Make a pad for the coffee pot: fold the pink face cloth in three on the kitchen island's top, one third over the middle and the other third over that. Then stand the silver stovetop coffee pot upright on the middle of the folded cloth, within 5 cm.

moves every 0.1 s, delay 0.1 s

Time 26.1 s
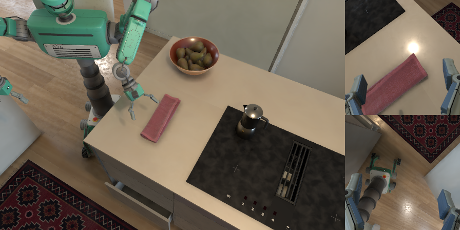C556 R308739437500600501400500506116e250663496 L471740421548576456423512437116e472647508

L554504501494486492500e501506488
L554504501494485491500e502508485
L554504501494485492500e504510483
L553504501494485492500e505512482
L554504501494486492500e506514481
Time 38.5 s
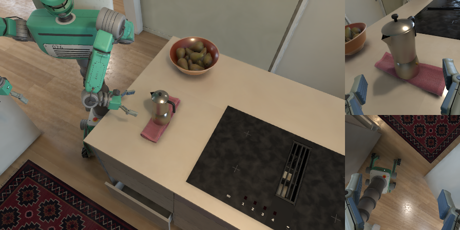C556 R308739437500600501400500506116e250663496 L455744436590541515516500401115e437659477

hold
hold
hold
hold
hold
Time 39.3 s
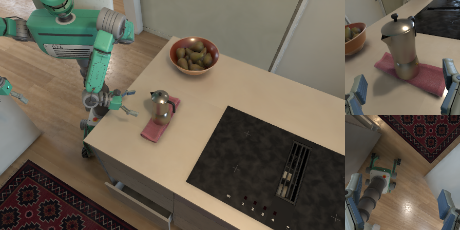C556 R308739437500600501400500506116e250663496 L455744436590541515516500401116e437659477

done
